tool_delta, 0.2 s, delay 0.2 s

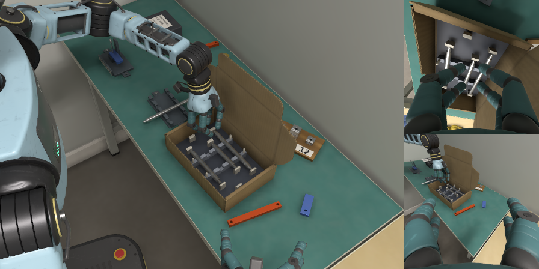R 100 691 294, 23 37 90, 97 -9 -21, 112, tips 19 -66 131, 19 66 131, -19 66 131, -19 -66 131. L 13 883 732, 16 98 -15, 58 3 81, 20, tips 18 19 132, 19 -18 131, -19 -18 131, -19 17 131. Base. Camera 1777, 0 78 62, 100 1 0

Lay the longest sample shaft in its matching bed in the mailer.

R500500500500500500500 L554506490493509445499t500500500i500500500m500500500r500500500 B500500500
